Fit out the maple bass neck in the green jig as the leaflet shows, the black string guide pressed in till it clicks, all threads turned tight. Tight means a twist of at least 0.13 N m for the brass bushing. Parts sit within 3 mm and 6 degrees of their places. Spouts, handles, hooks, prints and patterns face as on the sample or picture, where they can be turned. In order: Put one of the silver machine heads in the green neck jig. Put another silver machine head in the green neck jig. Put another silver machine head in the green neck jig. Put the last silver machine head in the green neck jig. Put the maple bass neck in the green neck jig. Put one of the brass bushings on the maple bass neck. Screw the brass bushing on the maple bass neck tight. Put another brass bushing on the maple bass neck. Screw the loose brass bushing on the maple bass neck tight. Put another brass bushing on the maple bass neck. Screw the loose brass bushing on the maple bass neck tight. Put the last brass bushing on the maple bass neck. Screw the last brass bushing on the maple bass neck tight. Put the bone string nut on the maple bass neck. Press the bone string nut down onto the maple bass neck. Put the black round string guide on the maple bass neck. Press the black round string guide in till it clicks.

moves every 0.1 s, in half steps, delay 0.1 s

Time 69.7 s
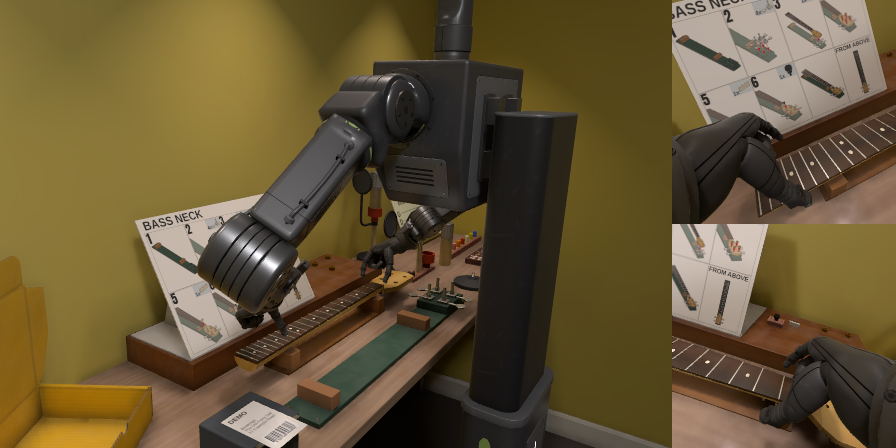C514 R528617588472589465422500562041t513503605i513576606m506537563r491534555l482533550e619534595 L469617503524590537584500446050t513503604i512417605m505463563r491467556l482468550e477550403

R487498499502488500500
hold
hold
hold
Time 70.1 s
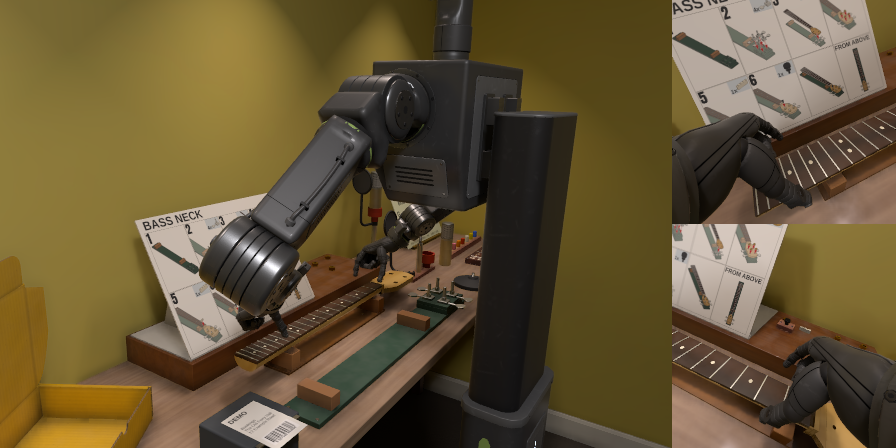C514 R525617588476590463416500554041t513503605i513576606m506537563r491534555l482533550e615534598 L469617503524590537584500446050t513503604i512417605m505463563r491467556l482468550e477551403

hold
R494510491 L501512506
R485522483 L505526511
R479536476 L506538517
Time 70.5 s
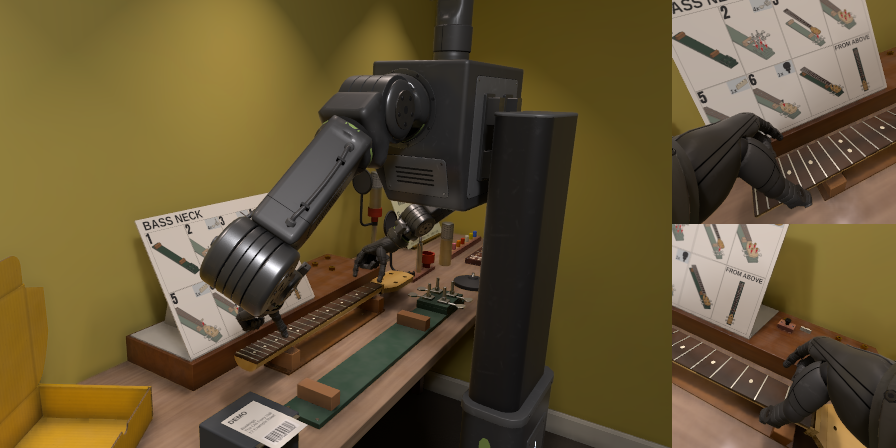C514 R525618587476590463416500554041t513503605i513576606m506537563r491534555l482533550e615534598 L469618503524590537584500446050t513503604i512417605m505463563r491467556l482468550e478551404

R477540475 L509542518
R479540476500502500500 L508540516
R484536479 L510536514
R489532482 L509532512
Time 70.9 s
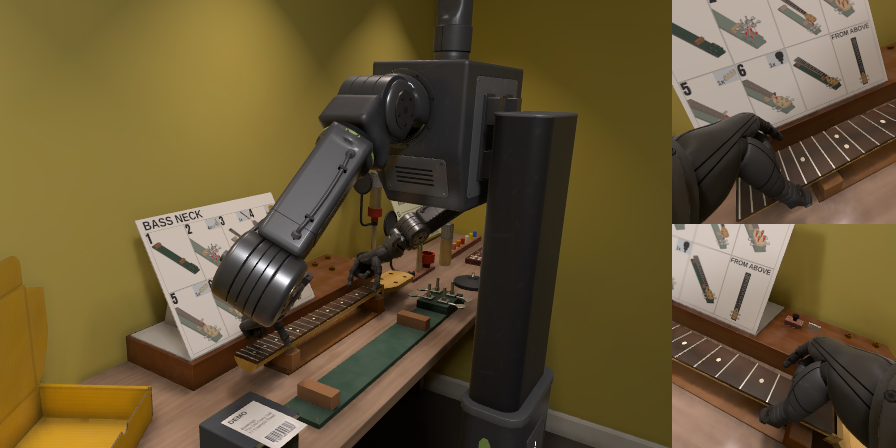C514 R521624584476590463416500554041t513503605i513576606m506537563r491534555l482533550e612541596 L470624506524590537584500446050t513503604i512417605m505463563r491467556l482468550e480556407

R492528486500500500500 L509526510
L508518506
R498510492 L505510503
hold
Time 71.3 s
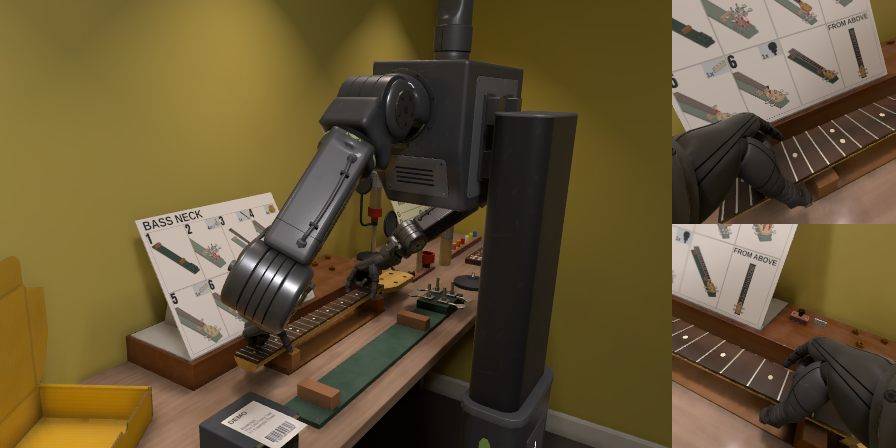C514 R520628582476590463416500554041t513503605i513576606m506537563r491534555l482533550e610546594 L471628508524590537584500446050t513503604i512417605m505463563r491467556l482468550e482559409

R501500498
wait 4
L501498498
R501498498
hold
hold
Rt500505500i500496500 Lt499494500i500505500
hold
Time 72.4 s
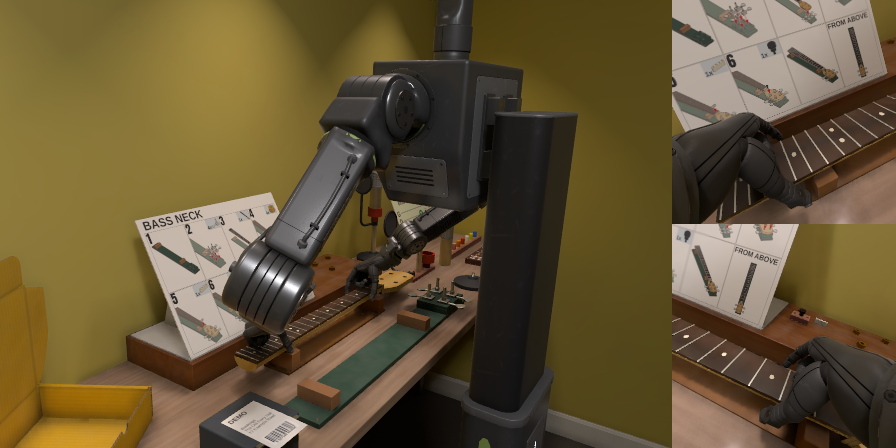C514 R520628582476590463416500554041t513503605i513576606m506537563r491534555l482533550e610546594 L471628508524590537584500446050t513503604i512417605m505463563r491467556l482468550e482560409

Lt500495500i500505500
Rt500503500i500496500 Lt500495500i500505500
Rt500503500i500496500 Lt500495500i500505500
Rt500503500i500496500 Li500505500
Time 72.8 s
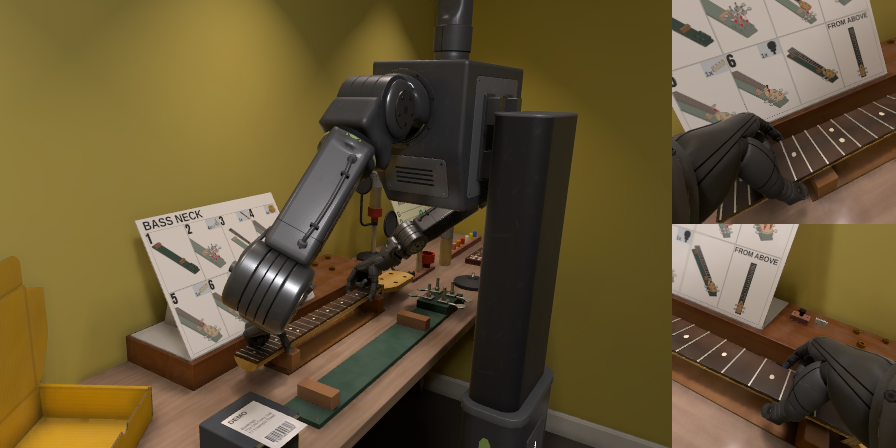C514 R520628582476590463416500554034t513508605i513571606m506537563r491534555l482533550e610546594 L471628508524590537584500446041t513497604i512424605m505463563r491467556l482468550e482560409

Rt500504500i500496500 Lt500496500i500505500
Rt500504500i500495500 Lt500501500i500501500
Rt500504500i500495500 Lt501491500i501510500m500500499r500499499l501499499
Rt500504500i500500499 Lt501481498i502520498m500500497r500500497l501500498
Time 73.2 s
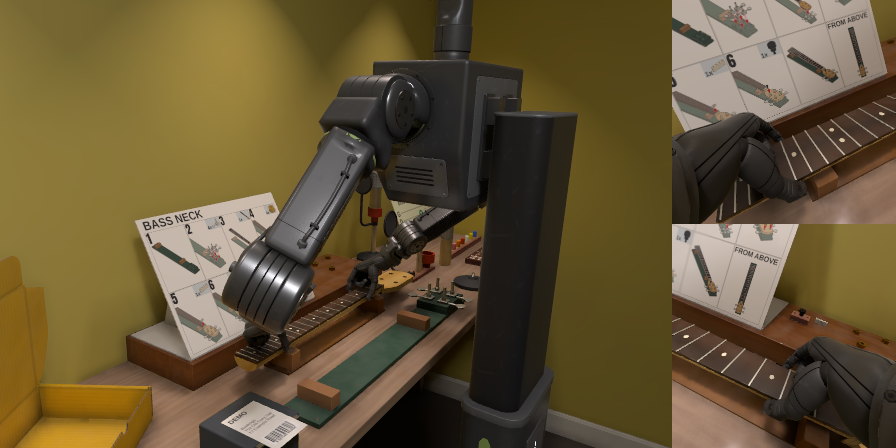C514 R520628582476590463416500554027t513512605i513566606m506537563r491534555l482533550e610546594 L471628508524590537584500446036t512494604i512427605m505463563r491467556l482468550e482560409

Ri500496499 Lt502473496i503526496l501500498
Rt501513498i501486498m500500498r500500498l500500499 Li502525496m500500497r500500498l501500498
Rt502522495i503476495m500500497l500500498 Lt502473495i502527495m500500497r500500498l501500498
Rt502525493i503474493r500500497l501500498 Lr500500498l501500498
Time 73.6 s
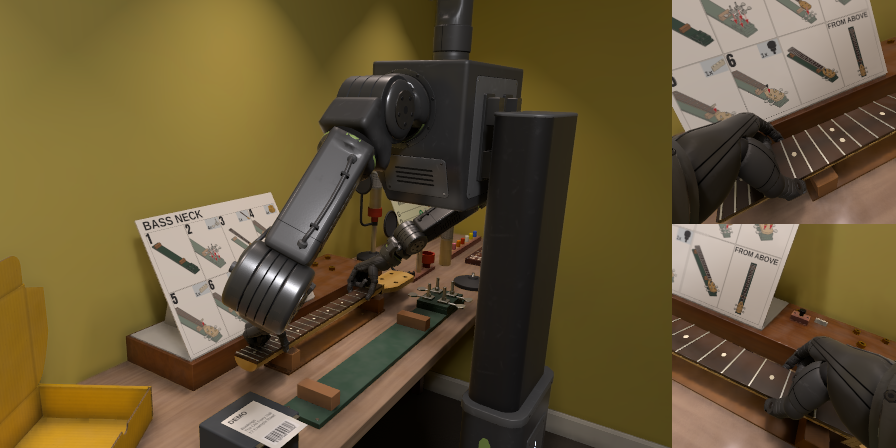C514 R520628582476590463416500554024t512514605i513565605m506537562r491534555l482533549e610546594 L471629508524590537584500446033t513492605i513429605m505463559r491466553l482467548e482560409

Rt502526493i503474493m500500497l501500498 L501498498m500500497r500500498l500500498
Ri503474492m500500497r500500498l501500498
Rr500500498 Lm500500497r500500498l500500498
Rm500500497r500500498l500500498
hold
Rm500500497r500500498l500500498 Lm500499498r500499498l500499499
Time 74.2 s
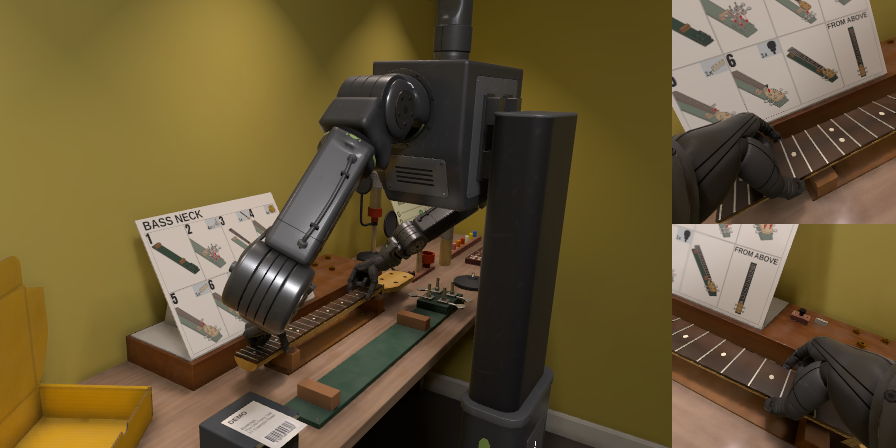C514 R520628582476590463416500554023t513515605i513564605m506537556r492534551l482533546e610546593 L471629508524590537584500446033t512492604i512429605m506463554r492467550l482467545e482560409

hold
R501490498 L501490498
R501478498m500501498r500501498l500501499 L501478498e484488496
R503462497 L503464497
R507452494 L507454494
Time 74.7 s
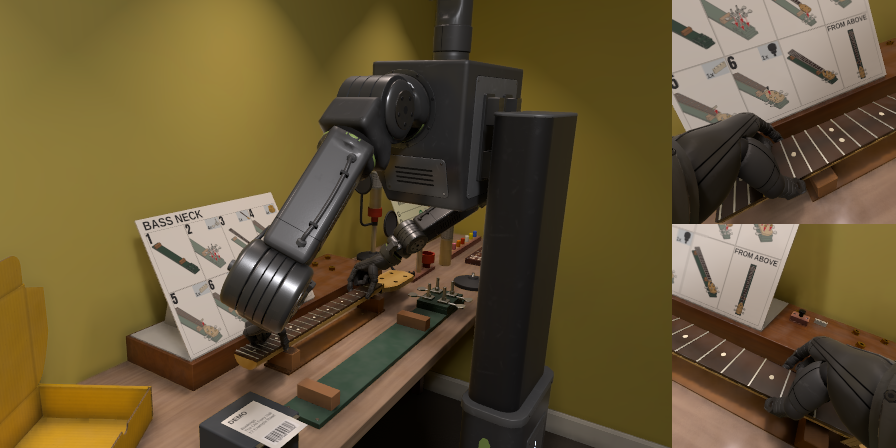C514 R520628582476590463416500555023t513515605i513564605m506537554r492534549l482533544e611546594 L471628508524590537584500446033t512492604i512429605m505462553r492466548l482466544e482559409

R518446489 L516448490
R530448480 L528450480
R546458472 L546460470
R560470460 L560472460
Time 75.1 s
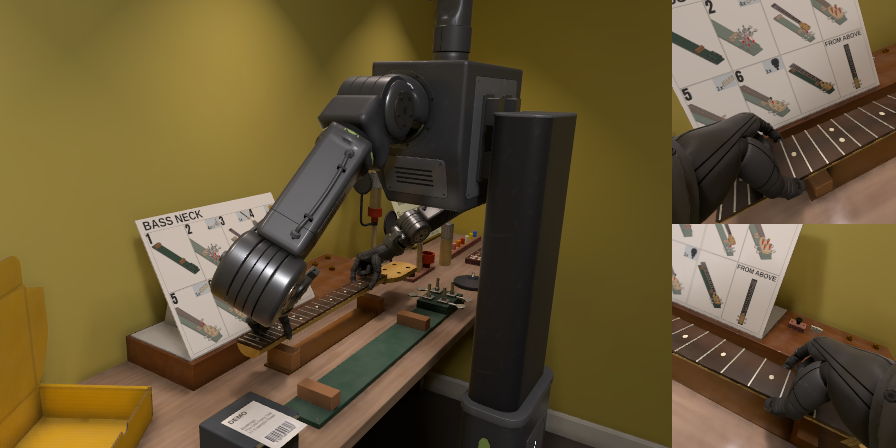C514 R521621581476590463416500555024t513515605i513564605m506538552r492535548l482534543e614541595 L473621507524590537584500446033t512492604i512429605m505462553r492466548l482466544e480556406

R571484455e546466486 L570484453
R576490449e547468482 L576492449
R578496449e550470477 L578498449
R580498448e549472473 L578500449
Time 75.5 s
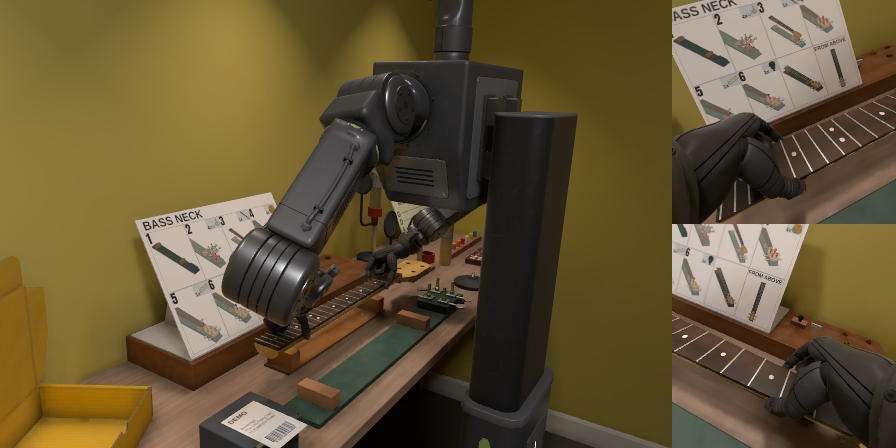C514 R532617574476590463416500555024t513515605i513564605m506538552r492535548l482534543e621536593 L484617499523590537584500446033t513492605i512429605m505462553r492466548l482466544e484553400

R580498448e548474469 L578500449
R580498448e549472467 L578500449
R572498452e545476466 L572498452
R562498459e539480467 L562498459
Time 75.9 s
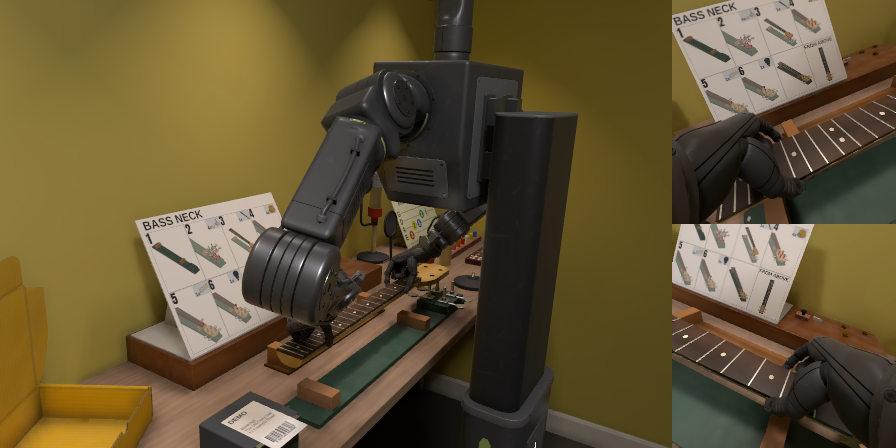C514 R544617566476590463416500555024t513515605i513564605m506538552r492535548l482534543e628532589 L496618492523590537584500446033t512492604i512429605m505462553r492466548l482466544e491550395

R546498470e528486474 L544500470
Re517490485 L526500481
hold
hold
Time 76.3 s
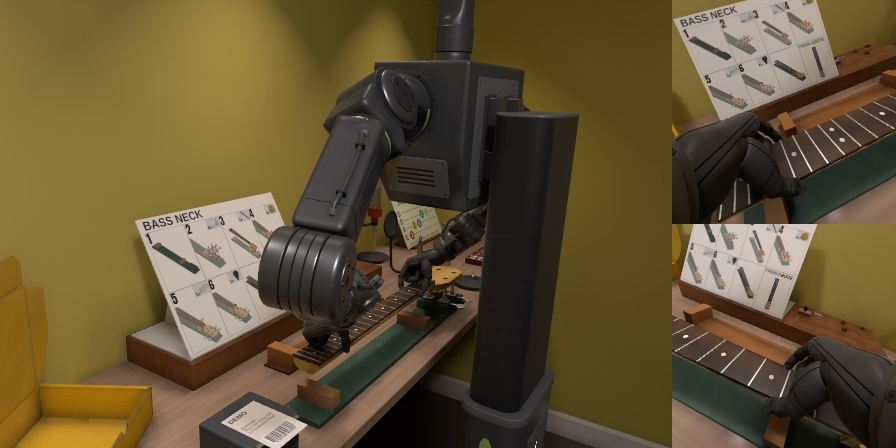C514 R551617562476590463416500554024t513515605i513564605m506538552r492535548l482534543e634529584 L503618487523590537584501446033t512492604i512429605m505462553r492466548l482466544e495548391

hold
hold
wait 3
R498498499 L498500499
hold
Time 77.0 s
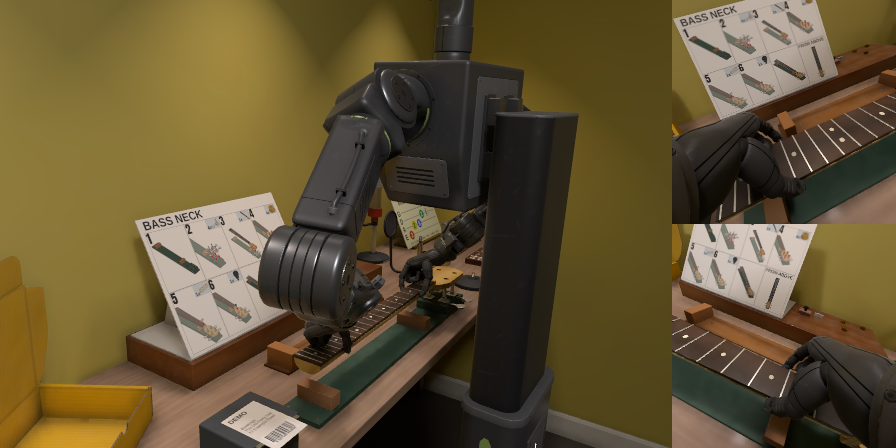C514 R551617561476590463416500554024t513515605i513564605m506538552r492535548l482534543e634529584 L503618487524590537584500446033t512492604i512429605m505462553r492466548l482466544e496548391

hold
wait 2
R502502500 L500500500
R502506500 L500504500
R502510500 L500510500
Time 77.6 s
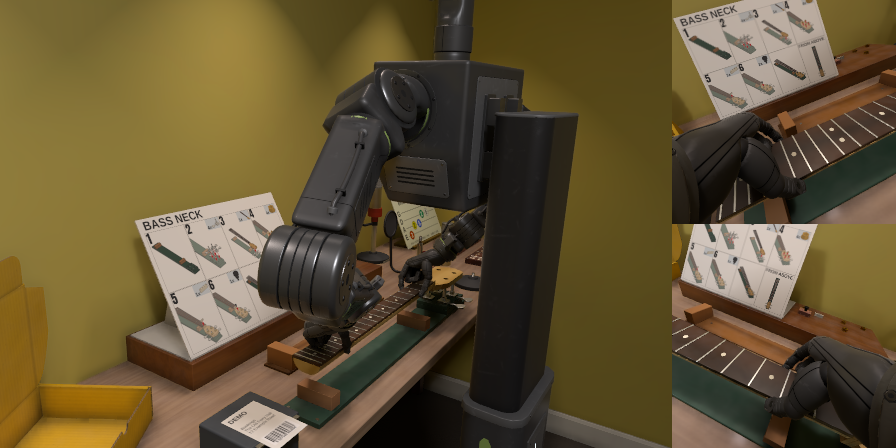C514 R551617561476590463416500554024t513515605i513564605m506538552r492535548l482534543e634529584 L503618487524590537584500446033t512492604i512429605m505462553r492466548l482466544e495548391

R500512500 L500512500
R500514500t503526493r500501499l500501499 L500514500
R500514500 L500514500
R500514500 L500514500
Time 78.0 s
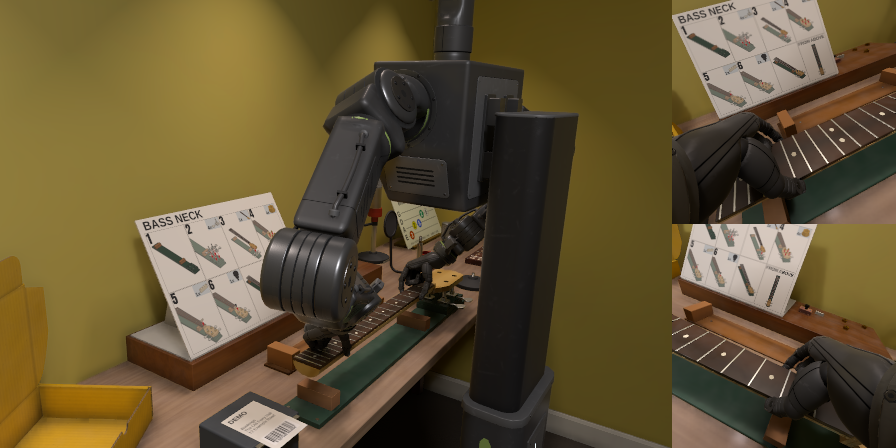C514 R551619561476590463416500554024t513515605i513564605m506538552r492535548l482534543e634531583 L503619487524590537584500446033t512492604i512429605m505462553r492466548l482466544e496549392

R500512498 L500516498
R500512498 L500516498
R500514498 L500516498
R500514500 L500514500
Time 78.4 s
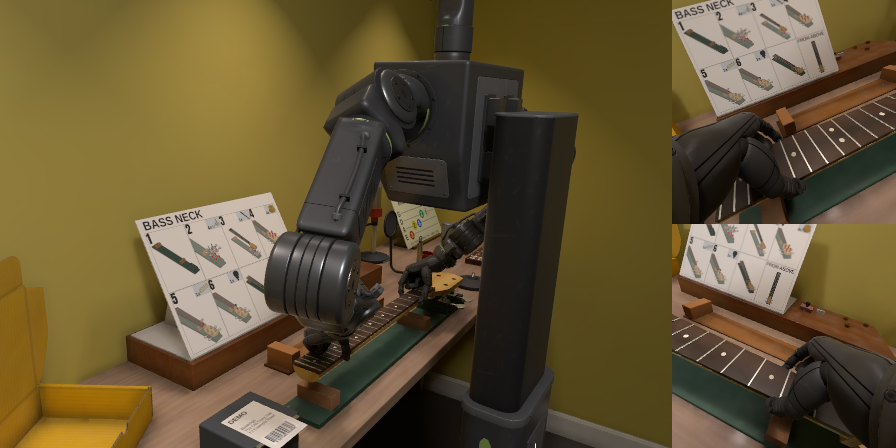C514 R551622561476590463416500554024t513515605i513564605m506538552r492535547l482535543e634533582 L503622487524590537584500446033t512492604i512429605m505462553r492466548l482466544e497550392

R500514500 L500514500
R500514500 L500514500
R500514500 L500514498
R500512498 L500516498
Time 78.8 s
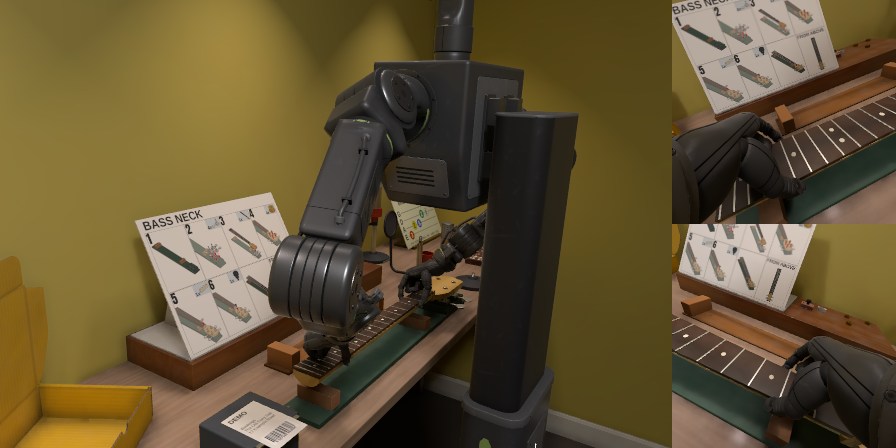C514 R551624562476590463416500554024t513515605i513564605m506538552r492535547l482535543e634535580 L503624487524590537584500446033t512492604i512429605m505462553r492466548l482466544e498551393

R501514498 L500516498
R502514500 L500516500e498508507
R500514500 L500514500
R500514500 L500514500
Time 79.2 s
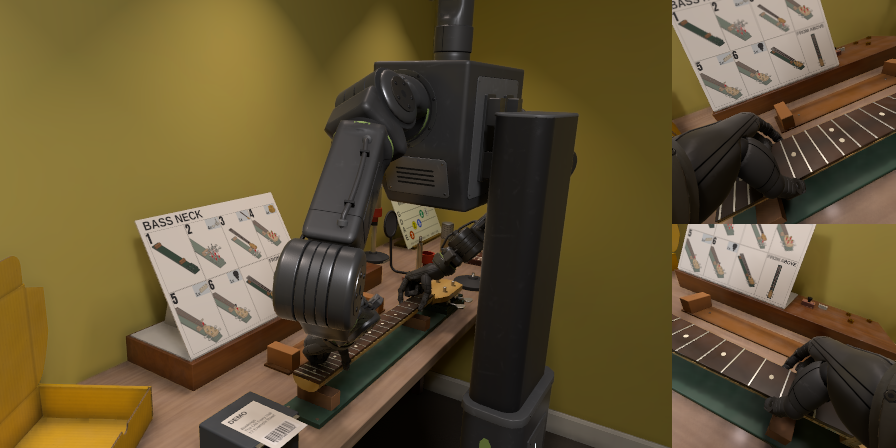C514 R551627561476590463416500554024t513515605i513564605m506538552r492535547l482535543e634537579 L503627487524590537584500446033t512492604i512429605m505462553r492466548l482466544e499552393

R500514500 L500514500
R500514498
L500506498
R501502498
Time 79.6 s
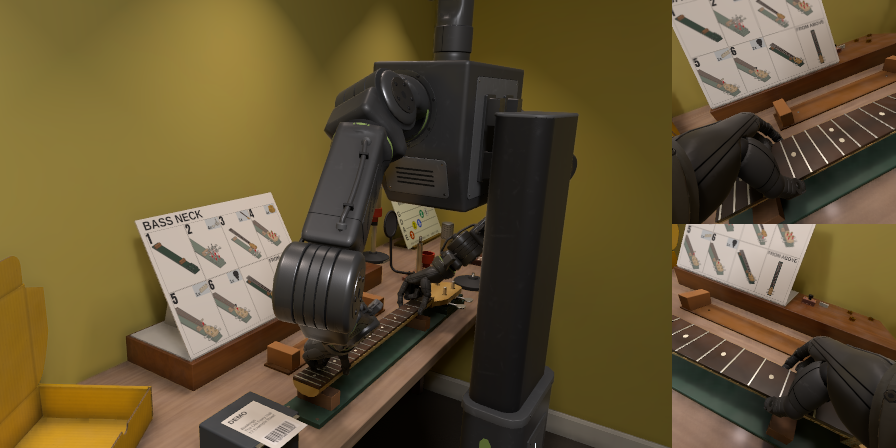C514 R551629562476590463416500554024t513515605i513564605m506538552r492535547l482535543e634539577 L503629487524590537584500446033t512492604i512430605m505462553r492466548l482466544e499553394

hold
hold
hold
R500496500
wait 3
R500500498t501516497i501484497 Lt502477496i503523496r500499499l500499499
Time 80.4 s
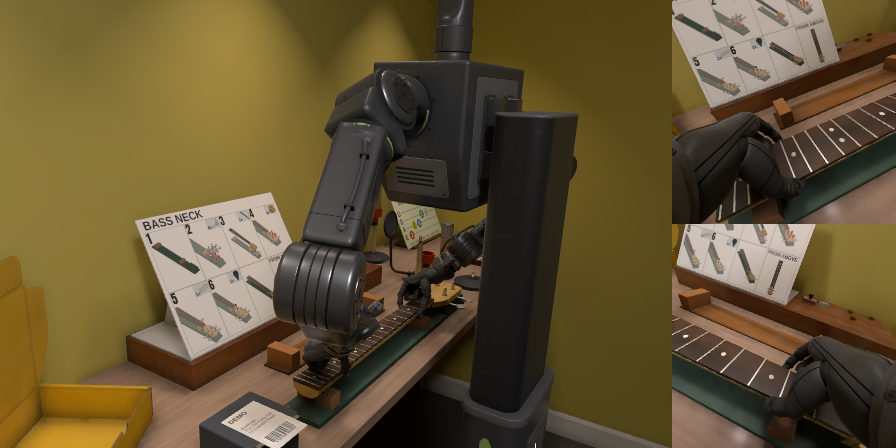C514 R551629562476590463416500554024t513515605i513564605m506538552r492535547l482535543e634539577 L503630487524590537584500446033t512492604i512430605m505462553r492466548l482466544e499553394

Rt500503500i500497500 Lt502479497i502521497
Rt500499500i500501500 Lt502481498i502519498
Rt500499500i500501500 Lt501482498i501518498r500499500
Rt500498500i500501500 Lt501483498i501517498
R500500500t501498500i501502500 Lt501484498i501516498
Rt500492500i500507500m500499503r500500501l500499502 L500500500
Rt500494500m500499506r500499503 Lt501485499
Rt499496500i499503500m500498506r500499506l501498505
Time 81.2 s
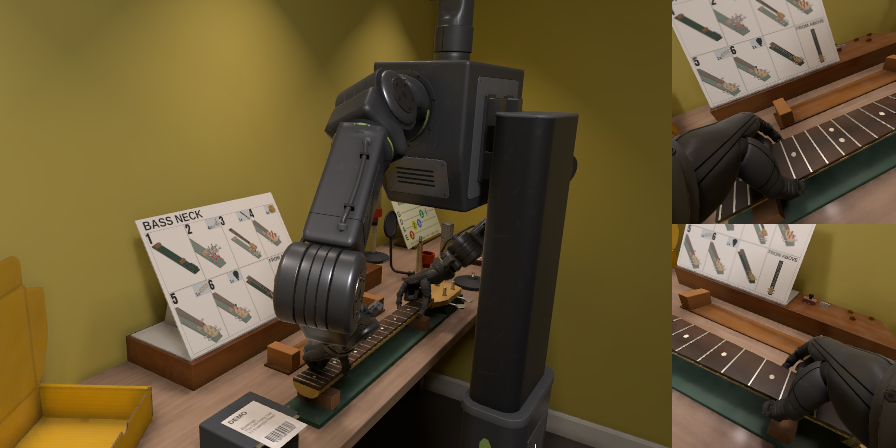C514 R551629561476590463416500554033t513508605i513571606m506537554r492535548l482534543e634539577 L503630487524590537584500446034t512492604i512429605m505462553r492464547l482465543e499553394

Ri500499500m500500505r500499505l500500503
Rt500501500m500500504l500500502 Li501514499
Ri500499500m500501503r500500502l500500501
Rr500500503l501499503
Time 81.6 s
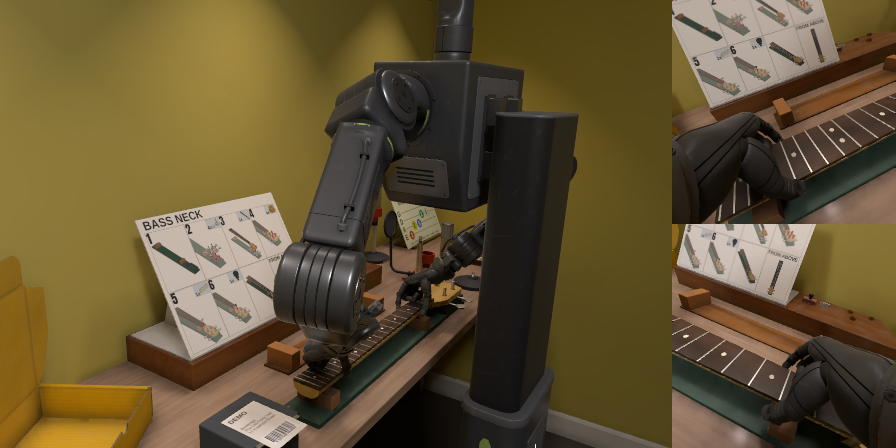C514 R551629561476590463416500554035t513506605i513572605m506536561r492534553l482534547e634539577 L503630487524590537584500446034t512493604i512430605m505462553r492464547l482465543e499553394

Rr500500502l500500501
Rm500500501l500500501
Rl500500501
hold
R500494500
R499478502500502500500
R489462513501506498500t500503500i500496500
R472450536503512497500t500509500i500490500
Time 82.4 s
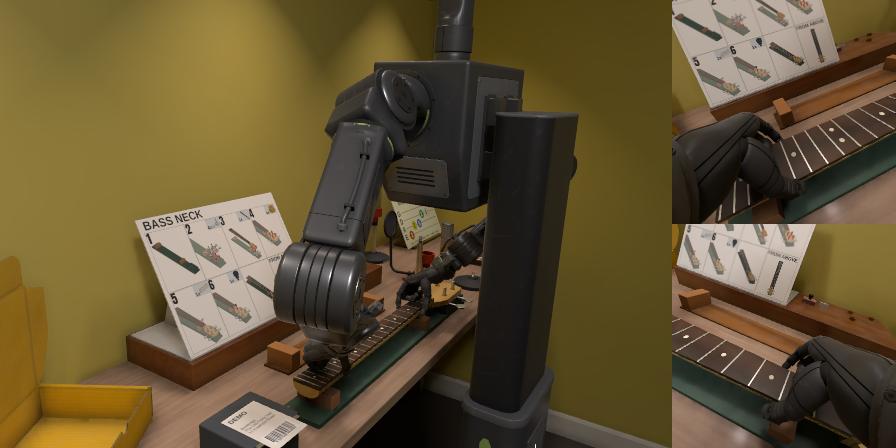C514 R551629562476590463416500554034t513507605i513572605m506537562r492534555l482533550e634539578 L503630487524590537584500446034t512493604i512429605m505462553r492464547l482465543e499553394

R450448564507520494500t500511500i500489500
R432456590510528489500t500502500i500497500
R421464603511532487500t500499500i500498500
R415472613513536486500t500503500i500498500
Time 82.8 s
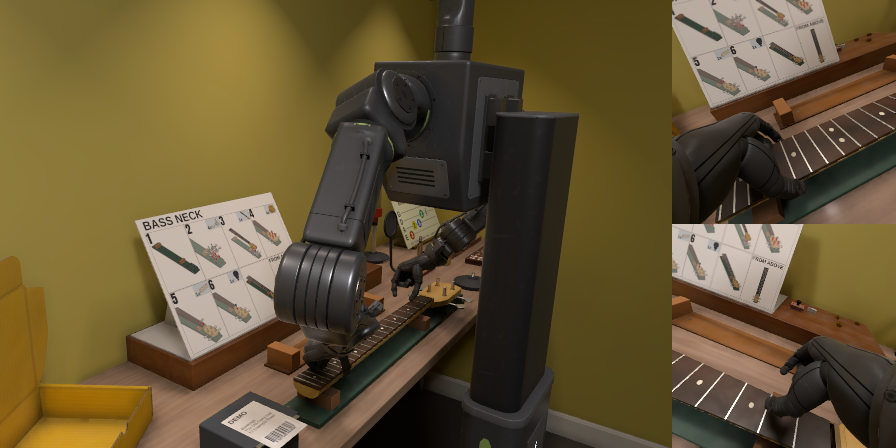C514 R545621569475591468421501561021t513516605i513562606m506537562r492534555l482533550e630535585 L503630487524590537584500446034t512493604i512429605m505462553r492464547l482465543e499553394

R412476616513536486500t500505499i500494499
R410480616513538486500t500501500i500498500
R410482616512538484500t500502500
R410486614512538484500e425562513
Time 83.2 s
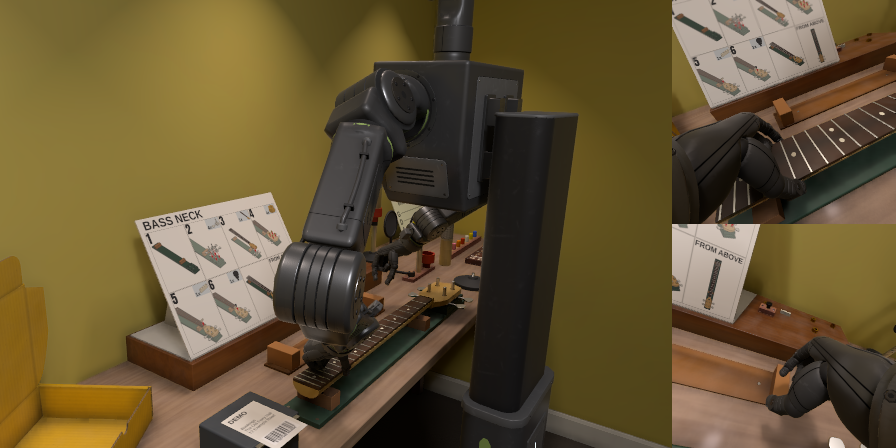C514 R532618587477595478434501575017t513518604i513559605m506537562r492534555l482533550e622538591 L503630487524590537584500446034t512493604i512429605m505462553r492464547l482465543e499553394

R408488615511536485500
R408492615510536483500
R406496617510536483500
R408498617510538483500
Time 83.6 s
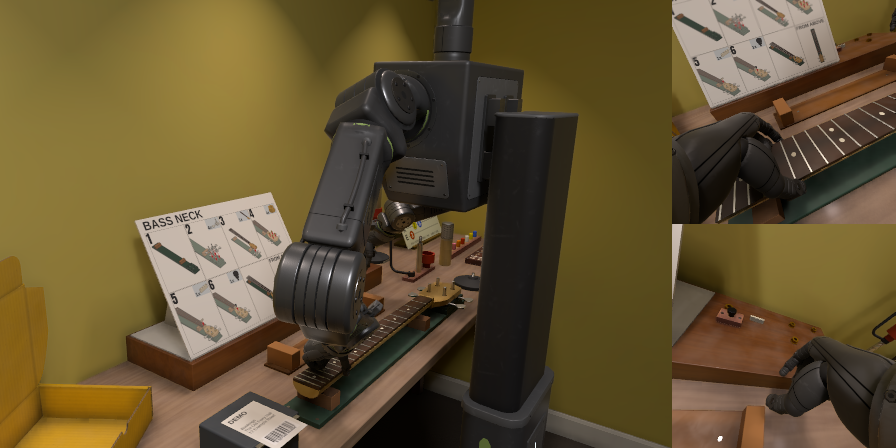C514 R519616605482598488450502587017t513518605i513560606m506537562r492534555l482533550e610548593 L503630487524590537584500446034t512493604i512429605m505462553r492464547l482465543e499554394

R408500617510538483500
R408502617508538483500
R408504617508538483500e345526501
R411506612508536483500
